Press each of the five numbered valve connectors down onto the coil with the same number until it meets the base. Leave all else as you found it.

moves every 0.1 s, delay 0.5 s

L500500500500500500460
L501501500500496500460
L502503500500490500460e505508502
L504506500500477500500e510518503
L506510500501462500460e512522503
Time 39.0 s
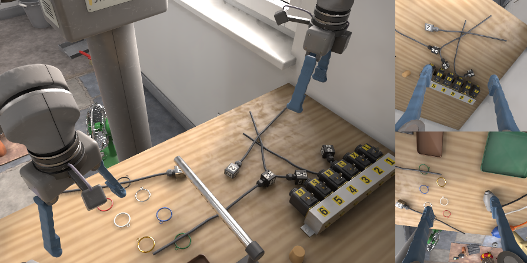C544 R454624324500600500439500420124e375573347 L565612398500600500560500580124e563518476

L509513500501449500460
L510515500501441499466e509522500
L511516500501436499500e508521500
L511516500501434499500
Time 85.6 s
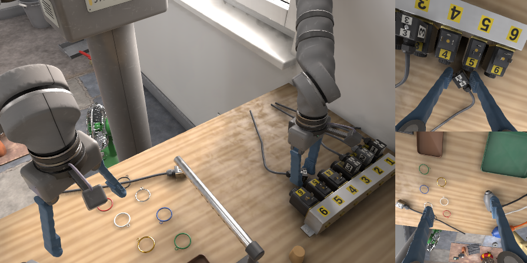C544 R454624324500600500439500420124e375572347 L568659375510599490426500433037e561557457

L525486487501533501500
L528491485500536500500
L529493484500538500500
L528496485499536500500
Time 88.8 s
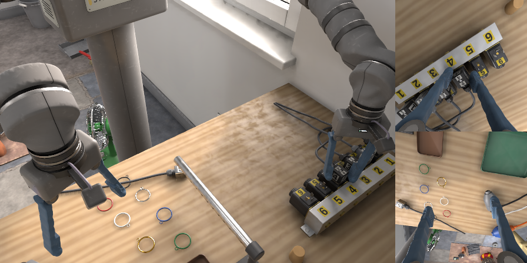C544 R454624325500600500439500420124e375572347 L585649367498599486401500513037e556562450

hold
hold
L500497500500500500510
L500497500500500500508
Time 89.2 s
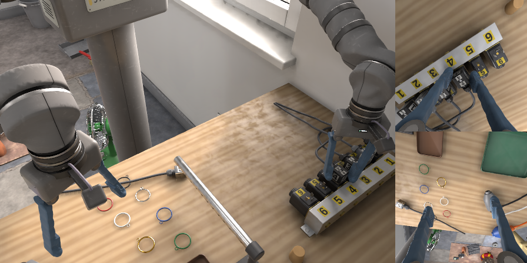C544 R454624324500600500439500420124e375572347 L585649367498599486401500513037e557562451

hold
hold
hold
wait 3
L500495500
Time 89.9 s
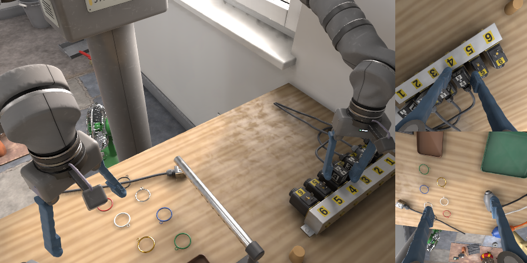C544 R454624324500600500439500420124e375572347 L585648367498599486401500513045e557561451

L500488500
L500478500
L499473500500499501500
L492478502501495502500
L482487503501490504504
L464497506502481508500
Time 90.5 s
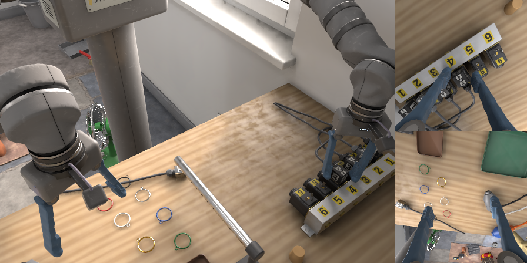C544 R454624324500600500439500420124e375572347 L585648367498599486401500513045e557561451

L448503509503472511500
L434506510504465514500e510490513
L428508512506460515500
L424509513507458516500
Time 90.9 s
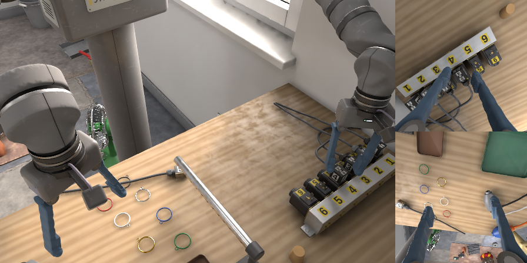C544 R454624324500600500439500420124e375572347 L584641367498599486401499511045e559556453

L424509513509458517500
L423509513510458517500
L422509513511458517500
L422509513512459516500
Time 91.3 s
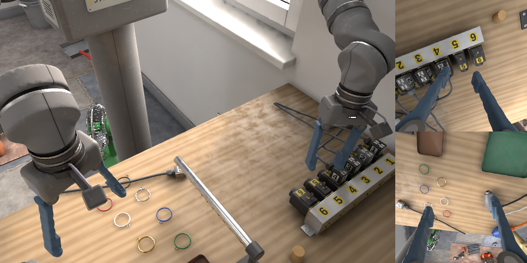C544 R454624324500600500439500420124e375572347 L568642369491599487402488482049e562553457

L423509513514459516500
L423509512515459516500
L423509512516459515500
L423509513517460515500
